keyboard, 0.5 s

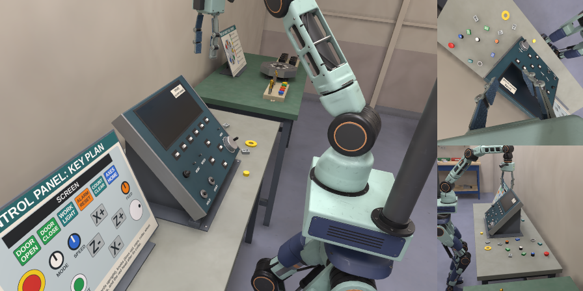R -22 252 1162, 1 100 0, 69 0 -73, 65. Base. Camera 1480, 4 47 88, 100 -9 0

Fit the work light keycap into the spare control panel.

B 14 34 0.0
